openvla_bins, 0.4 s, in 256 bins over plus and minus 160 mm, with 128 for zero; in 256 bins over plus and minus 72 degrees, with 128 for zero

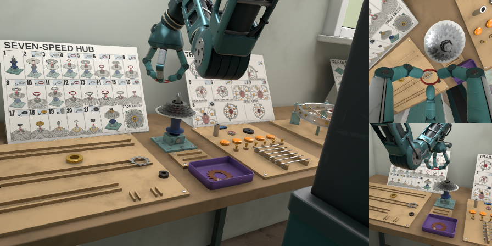R -61 -116 863, -11 94 31, 81 27 -53, 34, tips 0 -26 136, 20 12 137, -24 14 136. Base. Camera 367, 11 -94 -32

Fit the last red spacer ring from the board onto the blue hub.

159 141 166 129 135 127 34 128 128 128 128 128 128 128 128 128 128 128 128
